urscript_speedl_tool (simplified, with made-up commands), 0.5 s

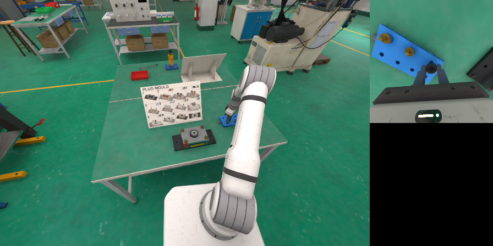R 323 736 659, 0 100 0, -66 0 -76, 27. Base. Camera 1601, 0 76 65, 100 0 0

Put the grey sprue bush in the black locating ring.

speedl(in_tool([-0.050, 0.135, -0.117, 0.00, 0.00, 0.00]), a=5)
rq_move(252)
set_base([0.000, 0.000, 0.000])
